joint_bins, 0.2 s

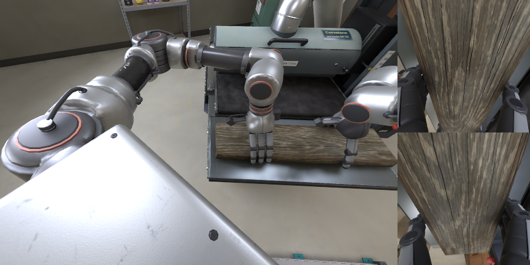R joints 113 12 -126 97 100 -65 39, 634 -96 7, 15 -15 -98, 78 62 3, 126, tips 0 -79 142, 23 77 144, 0 76 145, -23 76 145. L joints 83 39 -83 112 -98 82 111, 471 107 8, 11 -18 -98, 79 62 -2, 126, tips 0 80 142, 23 -78 144, 0 -76 145, -23 -75 145. Torso joints 599. Base. Camera 107 49 461, 45 40 -80, 66 -75 0

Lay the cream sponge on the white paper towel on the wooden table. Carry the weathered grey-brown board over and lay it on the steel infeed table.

123 128 128 127 124 129 129 249 128 128 128 128 128 128 128 128 128 128 128 128 125 128 126 128 124 125 128 250 128 128 128 128 128 128 128 128 128 128 128 128 128 128 128 128
